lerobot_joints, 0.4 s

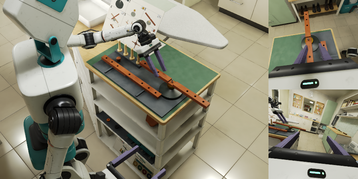R joints -24 6 82 131 111 -83 122, 286 -431 231, 95 31 -7, 31 -94 12, 128. L joints 57 25 -40 83 -108 82 -30, 591 64 129, 23 -57 -79, -93 -37 -1, 50. Torso joints 374. Base. Camera 42 -877 1143, 27 63 -73, 92 -39 0
{"right_j1.pos": -24.4, "right_j2.pos": 5.7, "right_j3.pos": 81.9, "right_j4.pos": 131.0, "right_j5.pos": 111.5, "right_j6.pos": -82.7, "right_j7.pos": 122.1, "right_grip.pos": 100, "left_j1.pos": 56.9, "left_j2.pos": 25.3, "left_j3.pos": -40.4, "left_j4.pos": 83.4, "left_j5.pos": -107.9, "left_j6.pos": 82.0, "left_j7.pos": -29.5, "left_grip.pos": 39, "t1.pos": 373.6, "forward.pos": 0.0, "left.pos": 0.0, "turn_left.pos": 0.0}

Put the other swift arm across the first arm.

{"right_j1.pos": -24.4, "right_j2.pos": 5.7, "right_j3.pos": 81.9, "right_j4.pos": 131.0, "right_j5.pos": 111.5, "right_j6.pos": -82.7, "right_j7.pos": 122.2, "right_grip.pos": 100, "left_j1.pos": 46.4, "left_j2.pos": 41.1, "left_j3.pos": -33.4, "left_j4.pos": 100.8, "left_j5.pos": -100.6, "left_j6.pos": 83.4, "left_j7.pos": -28.7, "left_grip.pos": 39, "t1.pos": 373.7, "forward.pos": -0.2, "left.pos": 0.0, "turn_left.pos": 0.0}
